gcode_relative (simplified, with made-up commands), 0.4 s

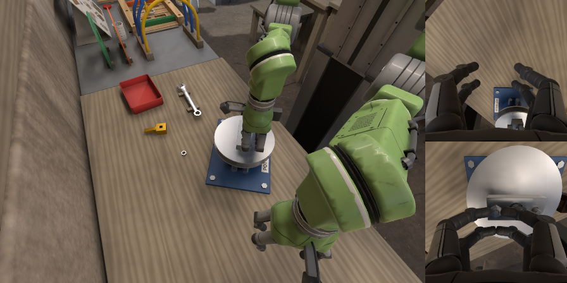R 367 73 935, 0 0 -100, -60 -80 0, 14, tips 19 -15 131, 18 15 132, -18 6 130, -18 -7 130. L 469 317 976, 0 0 -100, 78 -63 0, 62, tips 18 39 147, 18 -39 146, -18 -39 146, -18 39 146. Base. Camera 631 332 1416, -29 -52 -80, -88 48 0

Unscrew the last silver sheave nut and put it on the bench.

T1 G91 G1 X10.9 Y7.1 Z10.6 A-0.1 B-0.1 C-43.8 S23.8
T1 M100 (thumb) 0.0 -6.1 0.3
T1 M100 (index) 0.0 7.4 -0.5
T1 M100 (middle) 0.0 7.7 0.4
T1 M100 (ring) 0.0 -7.7 0.4
T2 G91 G1 X0.0 Y0.0 Z0.0 A0.0 B0.0 C0.0 S62.1
